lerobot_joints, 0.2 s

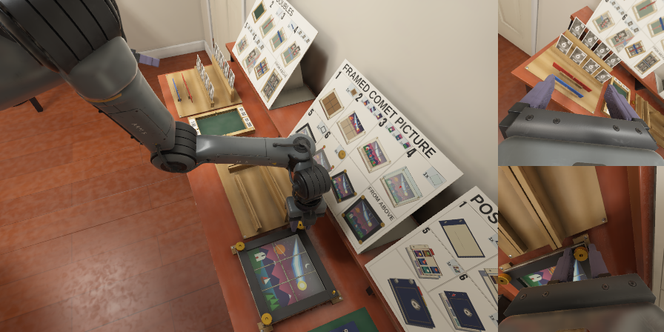R joints 13 -7 43 80 71 -75 13, 330 -469 35, 0 0 -100, 82 -58 0, 31. L joints -38 32 8 115 -18 -12 -128, 394 327 172, 80 -26 -53, -8 -94 34, 94. Torso joints 607. Base. Camera -54 -654 807, 44 45 -78, 71 -70 -1
{"right_j1.pos": 13.4, "right_j2.pos": -7.4, "right_j3.pos": 43.1, "right_j4.pos": 80.0, "right_j5.pos": 71.3, "right_j6.pos": -74.5, "right_j7.pos": 13.1, "right_grip.pos": 33, "left_j1.pos": -37.8, "left_j2.pos": 32.4, "left_j3.pos": 7.5, "left_j4.pos": 115.1, "left_j5.pos": -18.4, "left_j6.pos": -12.3, "left_j7.pos": -127.6, "left_grip.pos": 100, "t1.pos": 606.5, "forward.pos": 0.0, "left.pos": 0.0, "turn_left.pos": 0.0}

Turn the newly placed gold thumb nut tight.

{"right_j1.pos": 12.5, "right_j2.pos": -7.1, "right_j3.pos": 42.0, "right_j4.pos": 80.3, "right_j5.pos": 70.4, "right_j6.pos": -75.5, "right_j7.pos": 11.0, "right_grip.pos": 33, "left_j1.pos": -37.9, "left_j2.pos": 32.4, "left_j3.pos": 7.5, "left_j4.pos": 115.1, "left_j5.pos": -18.4, "left_j6.pos": -12.2, "left_j7.pos": -127.7, "left_grip.pos": 100, "t1.pos": 606.5, "forward.pos": -0.1, "left.pos": 0.0, "turn_left.pos": 0.0}
